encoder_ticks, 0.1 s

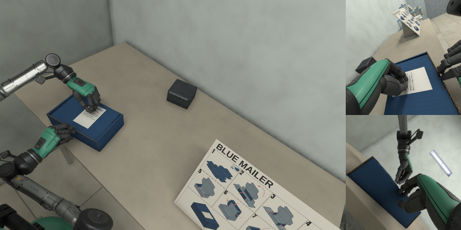R joints 42 7 -92 97 -54 -96 77, 438 90 66, 78 -21 -60, 63 15 77, 14, tips 14 32 125, 24 62 126, 6 60 124, -10 40 66, -21 39 60. L joints 53 23 -28 69 83 -86 -52, 557 98 93, -16 -24 -96, -24 95 -20, 2, tips 12 -39 124, 21 -56 125, 4 -56 126, -12 -56 122, -28 -59 109. Torso joints 240. Base. Camera 185 -399 775, 61 21 -76, 47 -88 13
2531,2129,1000,3154,1431,953,2926,14,14,32,125,24,62,126,6,60,124,-10,40,66,-21,39,60,2647,2305,1728,2835,2994,1072,1452,2,12,-39,124,21,-56,125,4,-56,126,-12,-56,122,-28,-59,109,240,0,0,2048

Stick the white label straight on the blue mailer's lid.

2532,2129,1002,3152,1434,956,2926,14,14,32,125,23,55,124,7,68,127,-10,41,66,-21,39,60,2615,2320,1731,2882,2997,1070,1470,8,16,-32,126,21,-56,125,3,-56,125,-12,-57,122,-27,-59,109,239,0,0,2048
